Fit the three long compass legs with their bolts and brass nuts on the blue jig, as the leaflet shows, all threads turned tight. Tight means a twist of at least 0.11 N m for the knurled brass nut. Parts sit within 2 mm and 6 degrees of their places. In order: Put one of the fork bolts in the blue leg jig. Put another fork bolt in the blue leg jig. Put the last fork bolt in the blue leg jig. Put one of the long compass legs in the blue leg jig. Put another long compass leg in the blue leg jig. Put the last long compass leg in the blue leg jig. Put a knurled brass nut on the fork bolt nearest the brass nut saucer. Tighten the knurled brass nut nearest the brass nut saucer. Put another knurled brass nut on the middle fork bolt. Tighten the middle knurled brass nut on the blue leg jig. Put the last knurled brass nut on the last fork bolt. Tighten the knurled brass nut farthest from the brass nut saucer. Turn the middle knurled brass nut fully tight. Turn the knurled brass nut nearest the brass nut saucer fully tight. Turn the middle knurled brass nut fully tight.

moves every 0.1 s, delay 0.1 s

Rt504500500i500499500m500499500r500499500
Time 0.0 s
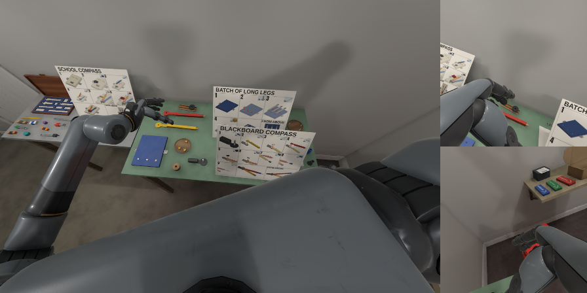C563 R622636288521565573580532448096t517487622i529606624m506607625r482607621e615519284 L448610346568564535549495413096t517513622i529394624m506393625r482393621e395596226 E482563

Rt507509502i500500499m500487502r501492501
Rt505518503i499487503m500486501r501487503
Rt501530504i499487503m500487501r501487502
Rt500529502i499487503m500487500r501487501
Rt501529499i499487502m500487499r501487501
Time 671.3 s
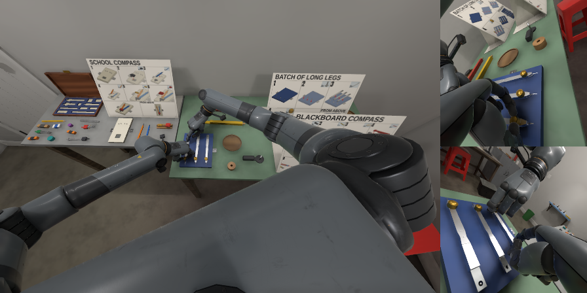C561 R470666360488599492416486448000t535577594i530610621m506540565r487538559e550593318 L460665325499600501411500455002t518468607i525443609m506456564r487458558e392580249 E476561

L501500500499533500500t500493498i499507497r500499499
Ri500497500 L501500500499534499500
L502500500499534499500
L502500500499533500500
Ri500496501 L501500500499533500500
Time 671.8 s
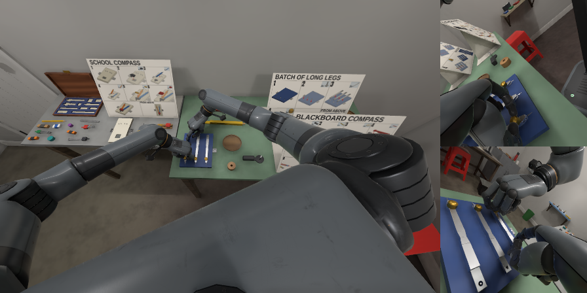C561 R470666360488599492416486448000t535577594i530610620m506540565r487538559e550593318 L460665325500600501400500508002t517468607i525443609m506455563r486457557e398579259 E476561

L501501500499533500500
L502501500500533501500
Ri500496502 L501501499500533501500
Ri500496502 L501501499499534500500e527495522
Ri500496502 L501501499499534500500
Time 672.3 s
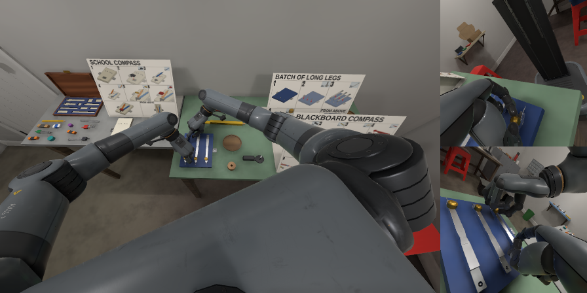C561 R470666360488599492416486448000t535577594i529609620m506540565r487538559e550593318 L461665324500600501423500563002t517468607i525443609m506455563r486457557e410579271 E476561

Ri500497501 L501501499499533501500
Ri500498501 L501501499500533501500
Ri500498501 L501501499500533501500
Ri500498501 L501501499500533501500
Ri500498501 L500501499500533501500t501494498i499508495e517495510
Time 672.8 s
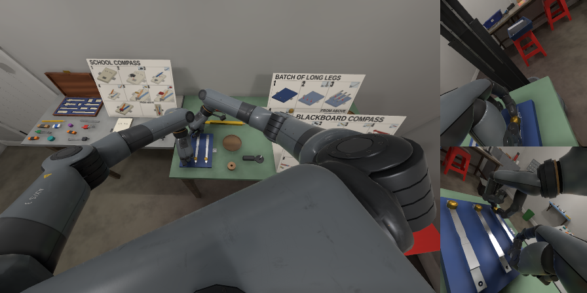C561 R470666360488599492416486448000t535577594i529610621m506540565r487538559e550593318 L461665323500600500479500598002t517467607i525443610m506455563r486457557e424577280 E476561

Ri500498501 L500501499500533500500
Ri500498501 L500501499499534500500
Ri500498501 L500501499499533501500
Ri500498501 L500501499500529501500
Ri500498501 L500501500500524500500
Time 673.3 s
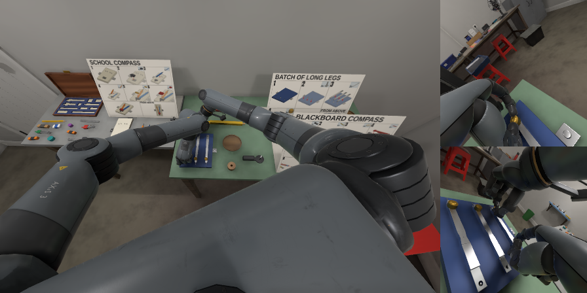C561 R470666360488599492416486448000t535577594i530610621m506540565r487538559e550593318 L460665323500600500534500594002t517467607i525443609m506455563r486457557e428575282 E476561

L500501500500515500500
Ri500498501 L500501500500506500500
L500501500500502500500
Ri500499500
hold
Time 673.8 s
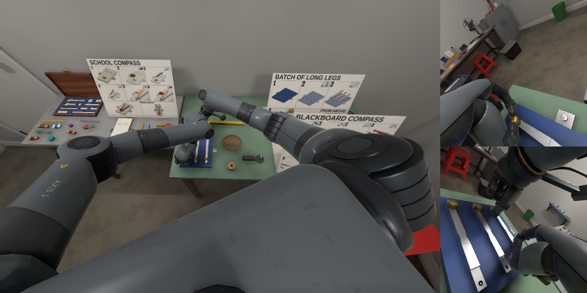C561 R470666360488599492416485448000t535577594i530610621m506540565r487538559e550593318 L460665322500600500555500583002t517467607i525443609m506455563r486457557e428574283 E476561

Lt501495498
Ri500498501 Lt501497500i500504498
Ri500498501 Lt500501500i500499500
hold
Lt500502500i500498500
Lt500503500i500498500
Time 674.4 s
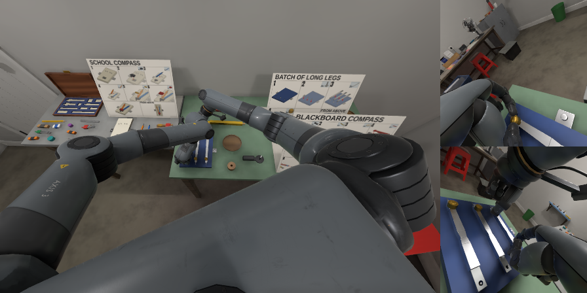C561 R470666360488599492416485448000t535577594i530610621m506540565r487538559e550593318 L460665322500600500555500583004t517469607i525441610m506455563r486457557e428574283 E476561

Ri500497501 Lt500504500i500497500
Li500496500
Lt500501500
Ri500498500 Lt500499500i500497499m500501505r500501504
Li500499499m500500506r500502506
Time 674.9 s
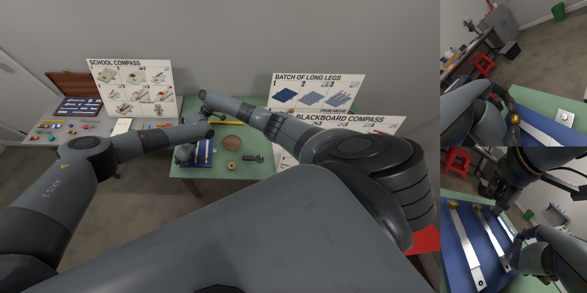C561 R470666360488599492416485448000t535577594i530610621m506540565r487538559e550593318 L460665322500600500555500583010t517472607i525437610m506455563r486457557e428574283 E476561

L500499501500493500500m500500506r500502507e501498501
Ri500497501 L501498501500481500500m500500506r500501505
Ri500496501 L501498502500468500500r500500504
Ri500496502 L501500502500457500500m500501504
Ri500497502 L500500502500451500500e486505493
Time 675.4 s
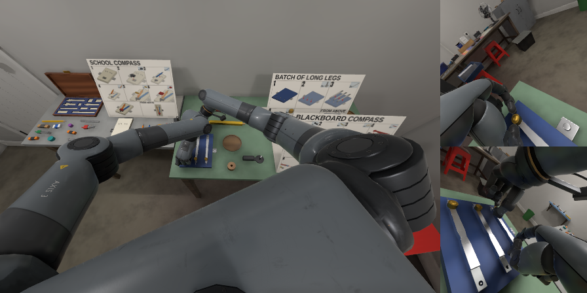C561 R470667359488599492416486448000t535577594i530610620m506540565r487538559e550593318 L461665323500600500523500597009t517471607i526436609m506456573r487459566e427576281 E476561

Ri500497502 L500500502500450500500
Ri500497501 L500500502500450500500
Ri500497501 L499501502500450500500e467505480
Ri500497501 L498500502501449500500
Ri500497501 L499500502501449499500
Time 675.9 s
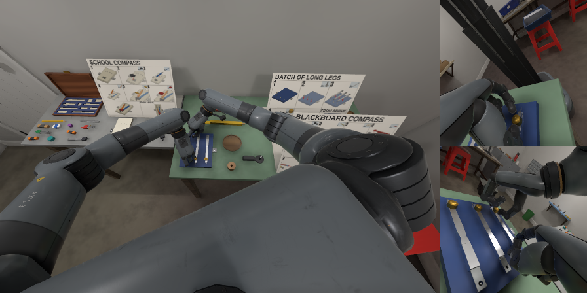C561 R470666359488599492416485448000t535577594i529610621m506540565r487538559e550593318 L461665324499600500435499576009t517471607i526436609m506456575r487459566e412578273 E476561

Ri500497501 L499500502501449499500e462502467
Ri500497501 L498500502501450499500
L498500501501451499500
Ri500498501 L498501500501452500500
Ri500498501 L498500500501454500500
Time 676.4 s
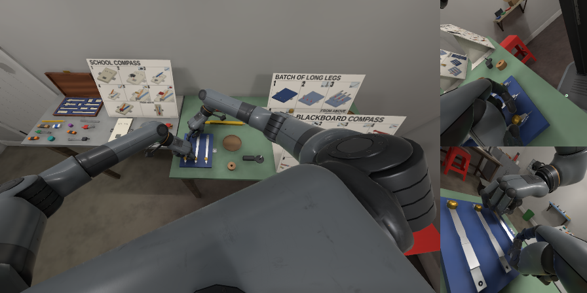C561 R470667360488599492416485448000t535577594i529610621m506540565r487538559e550593318 L460665325499600499400499492009t517471607i526436609m506456575r487459566e395579255 E476561

Ri500498501 L499500499501458500500
L500500498502460499500
L501500498502458500500
Ri500497501 L501500498501456500500
Ri500497501 L501500499502460500500
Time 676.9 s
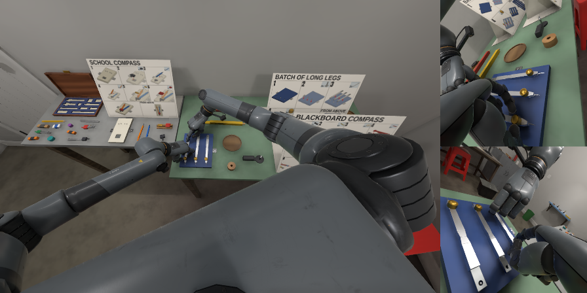C561 R470667360488599492416485448000t535577594i530610621m506540565r487538559e550593318 L459665325500600499430499428009t517471607i526436609m506456575r487459566e393587240 E476561

L500501499502466501500
L500501499501479501500
Ri500498500 L500500500501492501500
hold
Ri500498501
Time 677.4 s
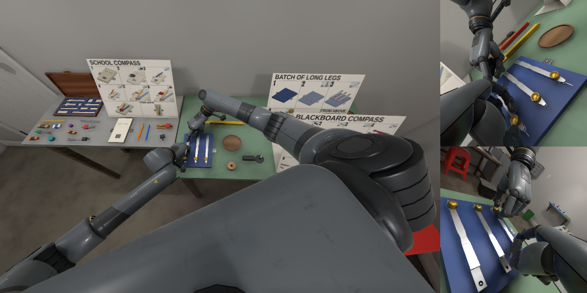C561 R470667360488599492416485448000t535577594i529610621m506540565r487538559e550593318 L458665325500600500473500404009t517471607i526436609m506456575r487459566e403602227 E476561

Ri500497501
Ri500497501 Le509508494
Ri500498501 L501500500e519516487
Ri500497501 Le525519484
Ri500497501 Le528519484
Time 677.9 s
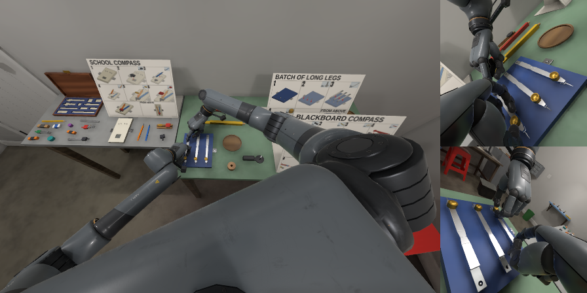C561 R470667360488599492416486448000t535577594i530610620m506540565r487538559e550593318 L459665325500600500473500404009t517471607i526436609m506456575r487459566e410607222 E476561

L500501499e527516487
Le516509493
hold
Ri500497502
Ri500497502
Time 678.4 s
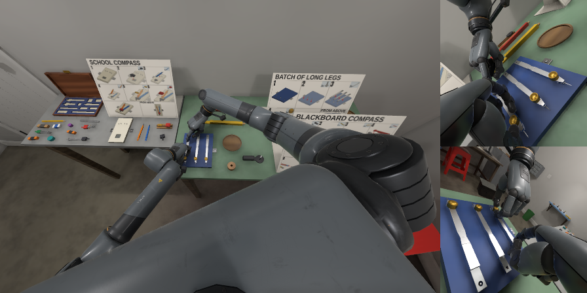C561 R470666360488599492416486448000t535577594i529610621m506540565r487538559e550593318 L459665325500600500473500404009t517471607i526436609m506456575r487459566e417611219 E476561

Ri500498501
Ri500498501 Lt500496500i499504500
Ri500498501
Ri500498501 L499499501i499505500
Ri500499500 Lt500503500i499505500
Ri500498500 Li499505500
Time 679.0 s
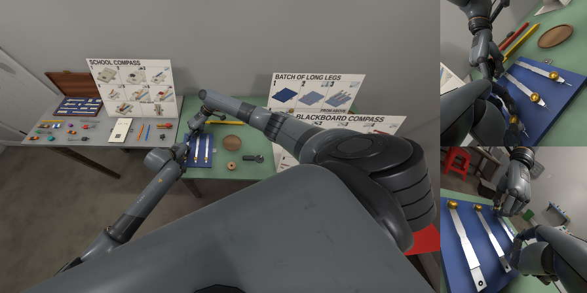C561 R470666360488599492416485448000t535577594i530610621m506540565r487538559e550593318 L459664325500600500473500404004t517469608i525441609m506456575r487459566e417611219 E476561

Ri501499500 Lt501499499i500501499
Ri500498501 Lt501495499i500502498m500500497r500500498
Ri500498501 Lt501496499i500501498r500500497
Ri500497501 Li500502499m500500497
Ri500497501 Li500503499m500500497r500500497
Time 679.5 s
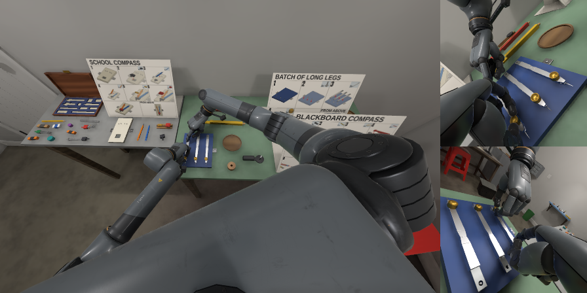C561 R470666360488599492416486448000t535577594i530610621m506540565r487538559e550593318 L459664325500600500473500404003t517469607i525442608m506456572r487459564e417611219 E476561

Ri500498501 L500500500500502500500m500500497r500500497
Ri500498501 L500501500500509500500t500497500m500500497
L501501501500518500500m500500497r500499498
L501501501499526500500
L500501501499530500500t500496499i499504498m500499498r500499498
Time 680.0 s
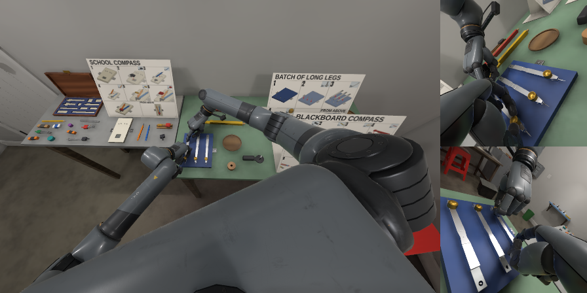C561 R470666360488599492416486448000t535577594i530610621m506540565r487538559e550593318 L459664325499600501456500410003t517469607i525443609m506456568r487459560e412609221 E476561

L500501501500532499500t501495498i500505498m500499498r500499498
L501501501500533499500m500499498r500499498
L501501501499533499500t501494498i500506497m500500498r500500498
L501501501499533499500t500493498r500500498
L501501501499533500500m500500499
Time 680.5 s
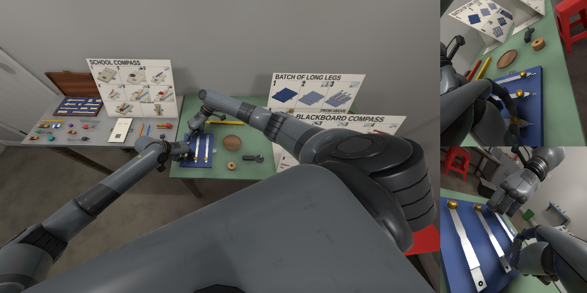C561 R470666360488599492416486448000t535577594i530610621m506540565r487538559e550593318 L460665325500600501410500457003t518468607i525443609m506455564r486458557e398593240 E476561

L501501500499533500500
Ri500497500 L501501500499533499500
Ri500497500 L501501500499533499500
Ri500498500 L501501500499533500500
Ri500498501 L502501500499533500500
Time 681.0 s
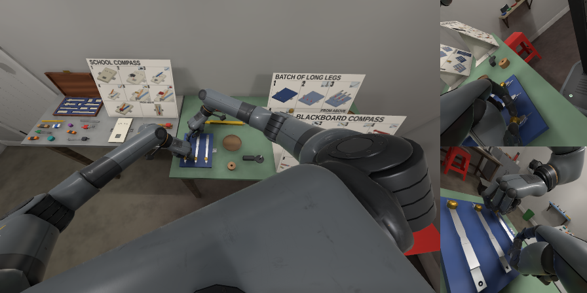C561 R470666360488599492416486448000t535577594i530610620m506540565r487538559e550593318 L460665325500600501401500516002t517468607i525443609m506455564r486457556e403588255 E476561

Ri500498501 L502501500499533500500
L502501500499533500500
Ri500496501 L502501500500534500500
Ri500496502 L501501499500534500500
Ri500496502 L501501499500533501500
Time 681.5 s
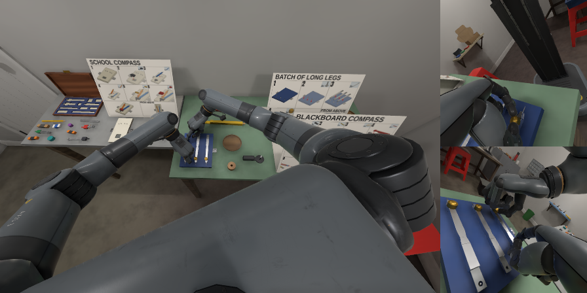C561 R470666360488599492416486448000t535577594i529610620m506540565r487538559e550593318 L461665324501600501429500570002t517468607i525443609m506455564r486457556e414585269 E476561

Ri500496502 L502501499500533501500
Ri500497501 L501501499499533501500
Ri500498501 L501501499499533501500
Ri500498501 L501501499500533501500
Ri500498501 L501501499500533500500
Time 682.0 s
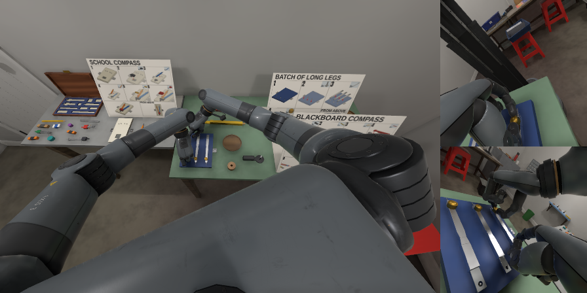C561 R470666360488599492416486448000t535577594i530610621m506540565r487538559e550593318 L461665323500600500476500597002t517468607i525443609m506455564r486457556e423583275 E476561

Ri500497501 L501501499500533500500e513493509
Ri500497501 L500501499500533501500
Ri500497501 L500501499500534501500
Ri500498501 L500501499500531500500
L500501499500525500500
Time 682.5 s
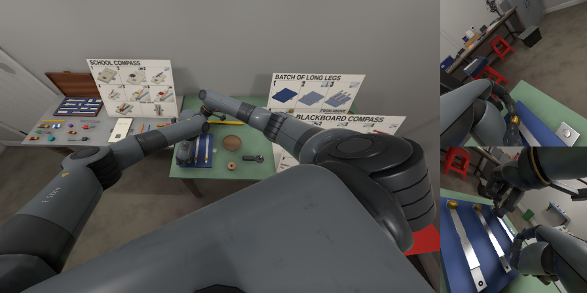C561 R470667360488599492416485448000t535577594i530610621m506540565r487538559e550593318 L460665323500600500536500593002t517467607i525442609m506455564r486457556e428580279 E476561

Ri500497501 L500501500500518500500
Ri500497501 L501501500500509501500
Ri500497501
Ri500498501
Ri500498501
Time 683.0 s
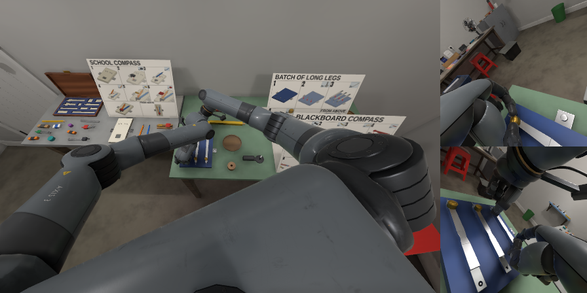C561 R470667360488599492416485448000t535577594i529610621m506540565r487538559e550593318 L460665323500600500555500584002t517467607i525442609m506455564r486457556e428579280 E476561

Ri500498500 Lt501497499i500504498
Lt500499500i500501500
Ri500498500 Lt500501500i500499500
Ri500497501 Lt500502500i500498500
Ri500496501 Lt500503500i500498500
Ri500496502 Lt500503500i500497500
Ri500496502 Li500497500
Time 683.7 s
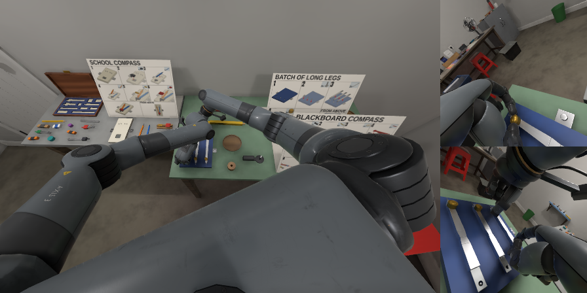C561 R470667359488599492416486448000t535577594i530610620m506540565r487538559e550593318 L460665322500600500555500584005t517469607i525440609m506455564r486457556e428579280 E476561

Ri500496502 Lt500501500
Ri500497501 Li500497500m500501504r500501504
Ri500497501 Lm500501507r500502506
Ri500498501 L500499500500496500500m500501507r500502507
Ri500498501 L500498501500485500500m500500506r500501505
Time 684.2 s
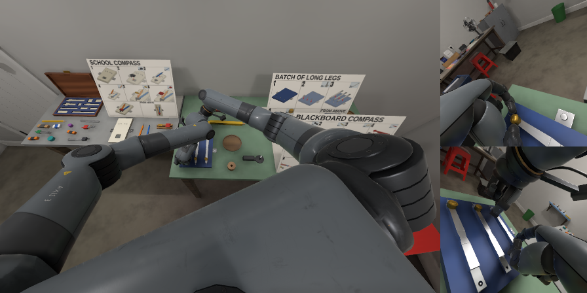C561 R470667360488599492416485448000t535577594i530610621m506540565r487538559e550593318 L461665322500600500553500585009t517471607i526436609m506456570r487459562e428579280 E476561

Ri500497501 L500499501500472500500i500501500m500500504r500500504
Ri500497501 L501500502500460499500e496504497
Ri500497501 L501500502500453499500r500500502
Ri500497501 L500499502500450500500m500500501
Ri500497501 L499500502500449500500
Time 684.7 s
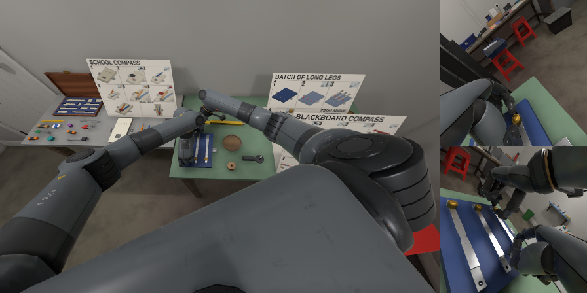C561 R470666359488599492416485448000t535577594i530610621m506540565r487538559e550593318 L461664323500600500492500600008t517471607i525436609m506457574r487460566e426581278 E476561

Ri500497501 L499500502500449500500
Ri500498501 L499500502500449499500e467508475
Ri500498501 L499500502500450499500
Ri500498501 L498500502501450500500
Ri500497501 L498501501501449500500
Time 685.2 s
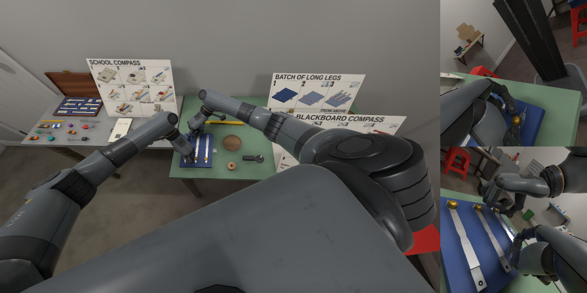C561 R470666359488599492416485448000t535577594i530610621m506540565r487538559e550593318 L461664325499600500410499543008t517471607i525436609m506457575r487460567e408587262 E476561

Ri500497501 L498500501501449500500
Ri500497501 L498500501501449500500
Ri500498501 L498500500501449500500
Ri500498501 L498501499502450500500
Ri500498501 L499500499502450500500
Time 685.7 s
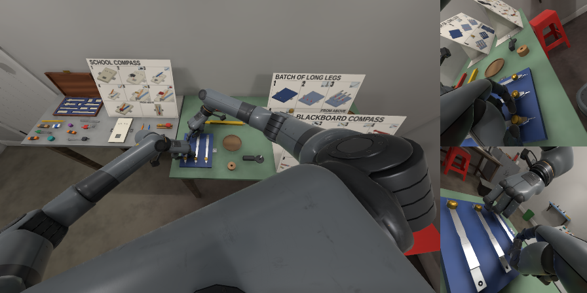C561 R470666360488599492416485448000t535577594i530610621m506540565r487538559e550593318 L459665325499600499409498460008t517471607i525436609m506457575r487460567e399592244 E476561

Ri500497501 L500500499502450500500e524535452
Ri500497501 L501500499502453500500
Ri500497501 L500501498502461501500
Ri500498501 L500501499501473501500
Ri500498501 L500500500501487501500
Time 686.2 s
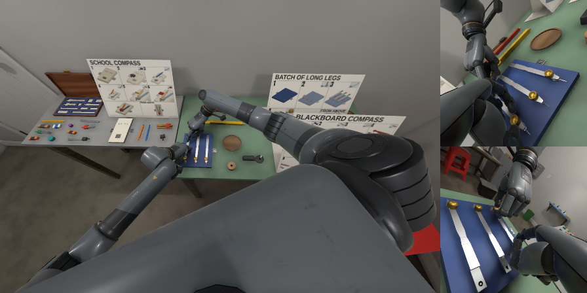C561 R470667360488599492416485448000t535577594i529610621m506540565r487538559e550593318 L459665325501600499467500406008t517471607i525436609m506457575r487460567e411607222 E476561

Ri500498501 L500500501501496501500
Ri500498501
Ri500498501
Ri501498500
Ri501499500 Lt501499501i500502500
Ri501498500 Lt500496501i499505500
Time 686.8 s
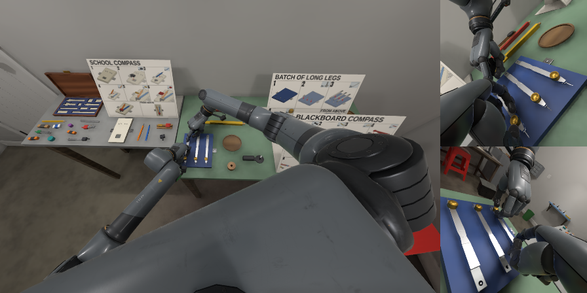C561 R470667360488599492416486448000t535577594i530610620m506540565r487538559e550593318 L459665325500600500474500404008t517471607i525437609m506457575r487460567e415610220 E476561

Ri500498501 Lt500496500i499505499
Ri500497501 Lt500501500i500506500
Ri500497501 Li500501500
Ri500497501 L500500500t501498499i500502499m500500499r500500499
Ri500498501 Lt501495498i500503497m500500497r500500497
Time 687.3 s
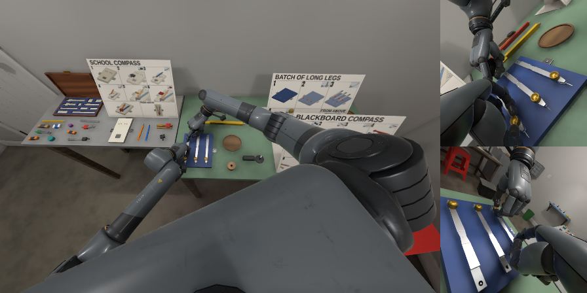C561 R470667360488599492416486448000t535577594i530610620m506540565r487538559e550593318 L459665325500600500474500404005t517471608i525442609m506457575r487460567e415610220 E476561

Ri500498501 Lt501497498i500502498
Ri500497501 Lt500497499i500503499m500500497r500500497
Ri500497501 L500500500500506500500m500500497r500500497
Ri500497501 L500500501500514500500m500500497r500500497
Ri500498501 L501501501500522500500m500500497
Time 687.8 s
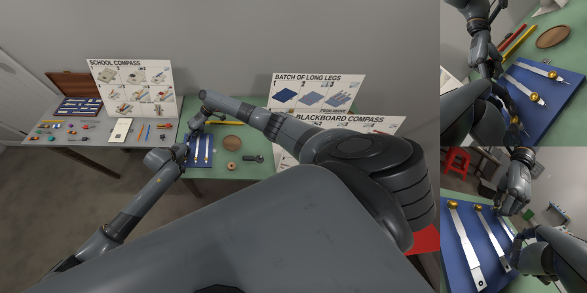C561 R470667360488599492416486448000t535577594i530610620m506540565r487538559e550593318 L459665325500600500468500405003t517469607i525442609m506456570r487460562e414610220 E476561

Ri500498501 L501501501499529500500t501497499i500504498r500499498
Ri500498501 L501500501499532499500t501496499m500500498
Ri500498501 L501500501500533499500t501495499i500505498m500500498r500499498
Ri500497501 L501500501500533499500t500494498m500500497r500499498
Ri500497501 L501500501499533499500i499506497r500499498
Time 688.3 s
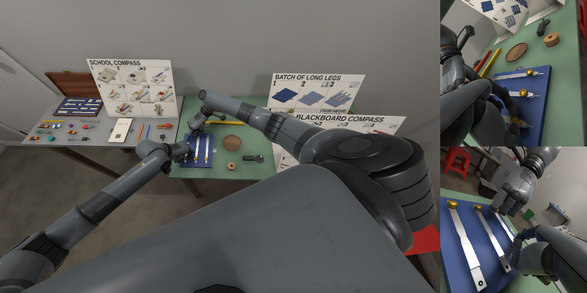C561 R470667360488599492416486448000t535577594i530610621m506540565r487538559e550593318 L460665325499600501419500441002t517468607i525443609m506456566r487458559e398594236 E476561

Ri500497501 L501500501499533499500t501493498m500499498r500499498
Ri500498501 L501500501499533500500i499507496
Ri500498501 L501500500499533500500m500499499
Ri500498501 L502500500499533499500
Ri500497501 L502500500499533499500
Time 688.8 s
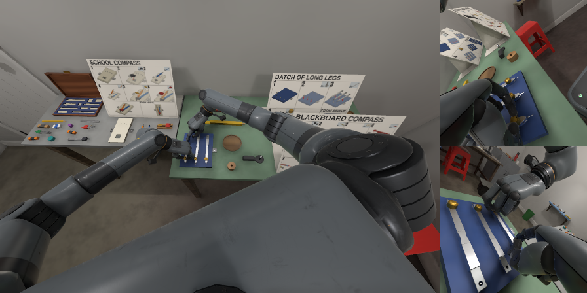C561 R470667360488599492416486448000t535577594i530610621m506540565r487538559e550593318 L460665325500600501400500498002t517468607i525443609m506455564r486457557e399587252 E476561

Ri500497501 L502500500499533500500
Ri500497501 L502500500500533500500
Ri501498501 L502500500500533500500
Ri501498501 L502500500499533500500
Ri501498500 L502500499499533500500
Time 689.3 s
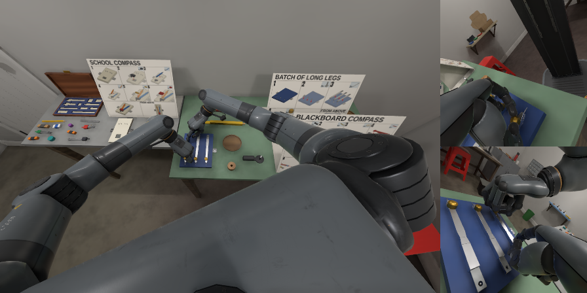C561 R470667360488599492416486448000t535577594i530610621m506540565r487538559e550593318 L461665324500600501414500551002t518468607i525443609m506455564r486457557e407585263 E476561

Ri501498500 L502500499499533500500
Ri501498500 L502500499500533501500
Ri500497501 L501500499500533501500
Ri500497501 L501501499500533501500
Ri500496502 L501501499500533501500
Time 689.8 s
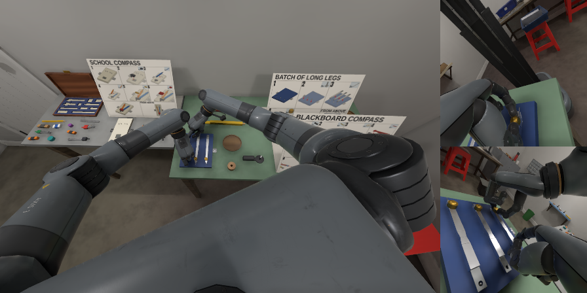C561 R470667360488599492416486448000t535577594i530610620m506540565r487538559e550593318 L461665324501600500464500593002t518468607i525443609m506455564r486457557e421582275 E476561

Ri500496502 L501500499500533500500
Ri500497502 L501500499499534500500e515493511
Ri500497501 L501501499500534501500
Ri500497501 L500501499500533501500
Ri500497501 L500501499500533500500
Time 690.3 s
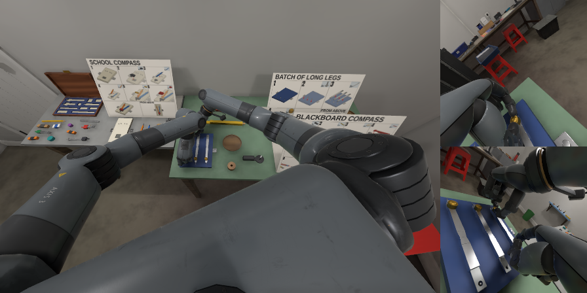C561 R470666360488599492416485448000t535577594i529610621m506540565r487538559e550593318 L460665323500600500519500598002t518468607i525443609m506455564r486457557e427579279 E476561

Ri500498501 L500501499500528500500
Ri501498501 L500500499500522501500
Ri500498501 L501501500500513501500
Ri500497501 L501501500500505500500t500495498i500506496
Ri500497501
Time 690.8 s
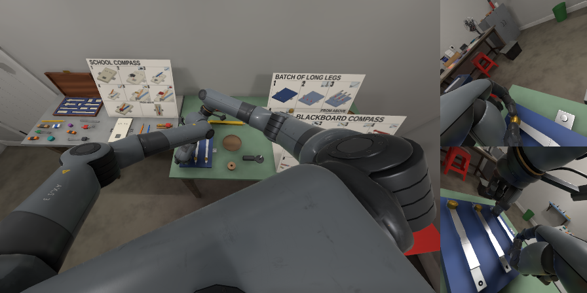C561 R470666360488599492416485448000t535577594i530610621m506540565r487538559e550593318 L460665322500600500555500584002t518468607i525443609m506455564r486457557e428578281 E476561

Ri500497501 Lt500494498i500507496
Ri501498501 Lt500496499i500506497
Ri501498500 Lt500498500i500502499
Ri501498500 Lt500501500i500499500
Ri501498500 Lt500501500
Ri500497501 Lt500502500i500498500
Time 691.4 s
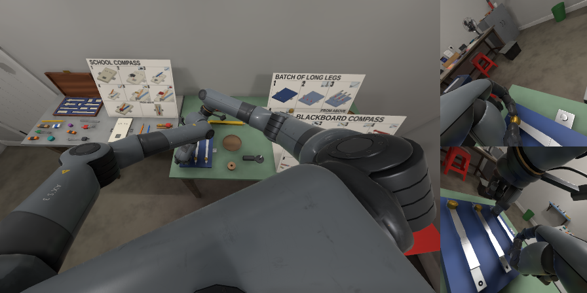C561 R470666360488599492416486448000t535577594i530610620m506540565r487538559e550593318 L460665322500600500555500584004t517468607i525442609m506455564r486457557e428578280 E476561

Ri500496501 Lt500503500i500498500
Ri500496502 Lt500504500i500496500
Ri500497502 Lt500502500
Ri500497502 L500500500500499500500i500497500m500500502r500501501
Ri500497501 L500499501500491500500t500499500m500501505r500501505
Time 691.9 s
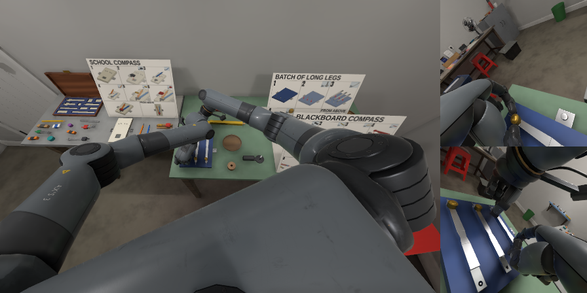C561 R470666360488599492416486448000t535577594i530610621m506540565r487538559e550593318 L460665322500600500555500584009t517472607i525437609m506455564r486457557e428578280 E476561

Ri500497501 L500498501500479500500m500502507r500501505
Ri500497501 L500498501500466500500m500501507r500501505
Ri500497501 L500499502500456500500m500500506r500501505e494504496
Ri500497501 L500500503500451500500r500501504
Ri500497501 L501501503500449500500
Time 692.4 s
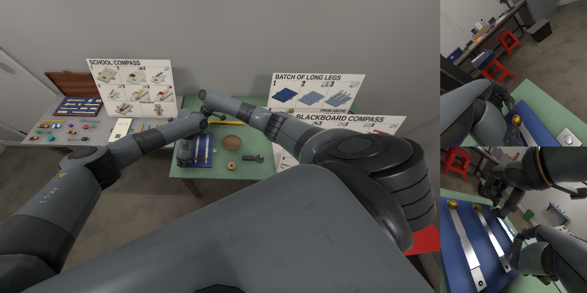C561 R470666360488599492416485448000t535577594i529610621m506540565r487538559e550593318 L461665323500600500511500599008t517471607i525436609m506457573r487459564e427580279 E476561

Ri500497501 L500501502500449500500r500500502
Ri500497501 L499500502500450499500r500500501e468507478
Ri500497501 L498500502501450499500
Ri501497501 L498500502501449500500
Ri501498501 L499500501500449500500
